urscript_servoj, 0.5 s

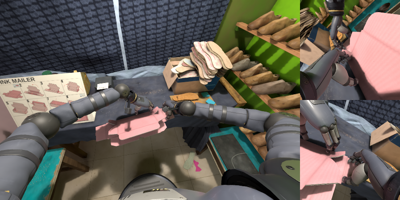R joints 46 55 -77 112 24 -49 76, 503 -180 769, 3 22 -98, 100 2 4, 54, tips 16 11 124, 21 76 125, 4 84 125, -13 84 121, -27 85 109. L joints 64 18 -84 79 84 -52 -36, 520 -42 788, 4 4 -100, -2 100 4, 70, tips 15 -4 125, 20 -90 125, 4 -89 125, -12 -90 122, -28 -92 108. Torso joints 669. Base. Head -10 50. Camera 122 -12 1376, 64 -11 -76, -17 -98 0
servoj([0.8024, 0.9611, -1.3495, 1.9502, 0.4176, -0.8633, 1.3334]) # right
rq_move(111) # right
set_thumb([0.016, 0.011, 0.124]) # right
set_index([0.021, 0.076, 0.125]) # right
set_middle([0.004, 0.084, 0.125]) # right
set_ring([-0.013, 0.084, 0.121]) # right
set_little([-0.027, 0.085, 0.109]) # right
servoj([1.1252, 0.3221, -1.4695, 1.3705, 1.4748, -0.9096, -0.6324]) # left
rq_move(68) # left
set_thumb([0.015, -0.004, 0.125]) # left
set_index([0.020, -0.090, 0.125]) # left
set_middle([0.004, -0.089, 0.125]) # left
set_ring([-0.012, -0.090, 0.122]) # left
set_little([-0.028, -0.092, 0.108]) # left
set_torso([0.669])
set_base([0.000, 0.000, 0.0000])
set_head([-0.1757, 0.8717])

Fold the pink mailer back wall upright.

servoj([0.7827, 0.9499, -1.3561, 1.9231, 0.3969, -0.8477, 1.3445]) # right
rq_move(113) # right
set_thumb([0.016, 0.013, 0.124]) # right
set_index([0.021, 0.081, 0.125]) # right
set_middle([0.004, 0.081, 0.125]) # right
set_ring([-0.013, 0.083, 0.121]) # right
servoj([1.1256, 0.3065, -1.4834, 1.3514, 1.4743, -0.9285, -0.6387]) # left
rq_move(72) # left
set_thumb([0.015, -0.005, 0.125]) # left
set_index([0.026, -0.086, 0.126]) # left
set_little([-0.027, -0.091, 0.108]) # left
set_torso([0.667])
set_base([0.000, 0.000, 0.0003])
